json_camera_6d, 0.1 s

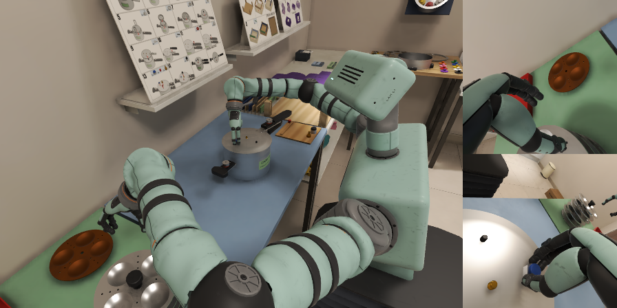R 23 -52 1021, 6 83 55, -16 55 -82, 15, tips 14 25 104, 20 52 105, 5 52 105. L -236 169 609, 5 83 56, 99 1 -10, 59, tips 12 -4 104, 18 -75 105, 3 -76 105. Base. Camera 685, -5 -83 -56
{"right": {"position": [0.023, -0.052, 1.021], "rotation": [0.986, 0.038, -0.164, -0.157, 0.554, -0.818], "gripper": 0.015, "thumb": [0.014, 0.025, 0.104], "index": [0.020, 0.052, 0.105], "middle": [0.005, 0.052, 0.105]}, "left": {"position": [-0.236, 0.169, 0.609], "rotation": [0.090, -0.563, 0.822, 0.994, 0.007, -0.105], "gripper": 0.059, "thumb": [0.012, -0.004, 0.104], "index": [0.018, -0.075, 0.105], "middle": [0.003, -0.076, 0.105]}, "base": [0.000, 0.000, 0.000]}

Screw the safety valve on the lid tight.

{"right": {"position": [0.023, -0.051, 1.022], "rotation": [0.962, 0.104, -0.253, -0.267, 0.552, -0.790], "gripper": 0.000, "thumb": [0.017, 0.052, 0.093], "index": [0.018, 0.036, 0.099], "middle": [0.004, 0.039, 0.099]}, "left": {"position": [-0.236, 0.169, 0.609], "rotation": [0.090, -0.562, 0.822, 0.994, 0.006, -0.105], "gripper": 0.059, "thumb": [0.012, -0.003, 0.104], "index": [0.018, -0.076, 0.105], "middle": [0.003, -0.076, 0.105]}, "base": [0.000, 0.000, 0.000]}
